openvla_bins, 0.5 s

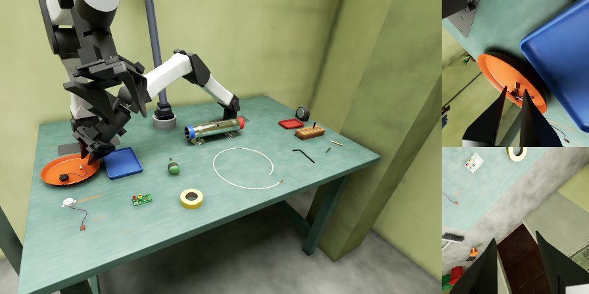R -190 -64 489, 26 96 7, 97 -25 -7, 62. L -416 38 741, -68 73 0, 73 68 -7, 26. Camera 1199, 9 -85 -52

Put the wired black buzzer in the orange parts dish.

128 128 128 128 128 128 209 168 56 125 120 124 127 89
